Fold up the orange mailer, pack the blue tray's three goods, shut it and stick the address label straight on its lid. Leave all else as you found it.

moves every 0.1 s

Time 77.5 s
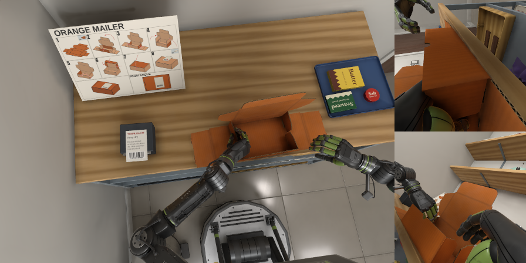C576 R614739291429565527442425530054t515513624i521581625m504581625r488582622l473584609e702700216 L539750305487557581402503482000t514460624i522448626m504448625r487450622l473451609e466722213

R539500532502485503500
R537502532502486503500
R532510529502487502500
R524518523501489502500
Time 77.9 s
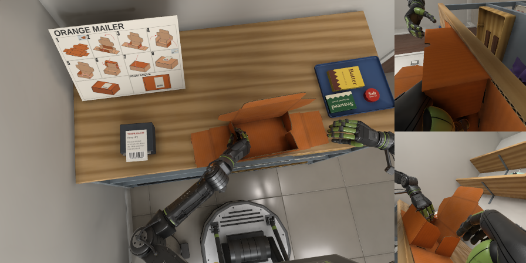C576 R631741304422561513440421515054t515513624i521581625m504581625r488582622l473584609e694707229 L539750306488557581402503483000t514460624i522448626m505448625r487450622l473451609e466722213

R512514513501494501500
R502505504 L497507499
hold
hold
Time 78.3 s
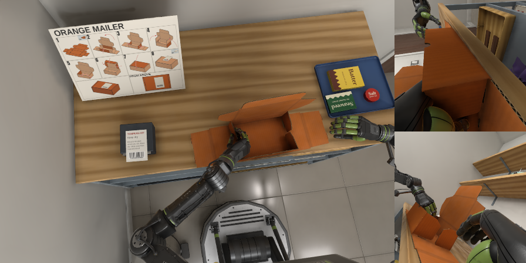C576 R634744308421560509441420512054t515513624i521581625m504581625r488582622l473584609e689711235 L539750306488557581402503483000t514460624i522448626m505448625r487450622l473451609e466723213

hold
Lt502476489m500504498r502506497l501501499
R498499500
R497499500
hold
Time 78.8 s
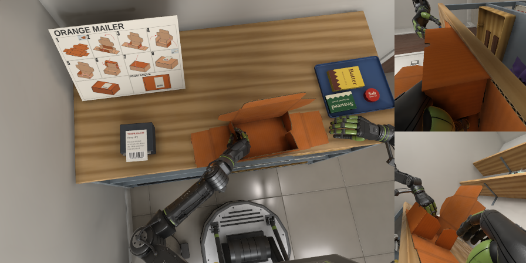C576 R634745308421561509440421512054t515513624i521581625m504581625r488582622l473584609e689711235 L539750306488557581402503483000t515460624i522448626m505448625r488450622l473451608e466722213

hold
hold
R498499503500498500500 L497507499502500497500t503472486i497521489m500506497r501507496
R497499506500497500500 L496507499503500494500t504466481i497524487m500508496r501508496
R497499507500497500500 L495507499503500493500t504465481i497525487r501508495l502501500
